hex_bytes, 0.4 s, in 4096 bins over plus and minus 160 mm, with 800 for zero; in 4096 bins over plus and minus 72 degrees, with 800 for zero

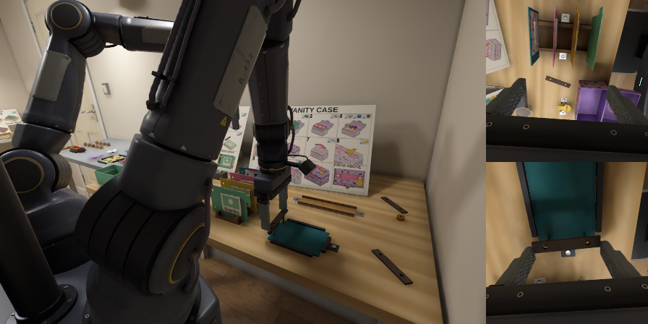R 57 324 503, 1 100 0, -55 0 -83, 89. L -65 124 645, 0 100 0, -56 -1 -83, 110. Base. Camera 369, -2 33 94, 100 7 0

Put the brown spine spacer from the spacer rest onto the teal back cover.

7E681A85A8008008003F8800800800800800800000800800800
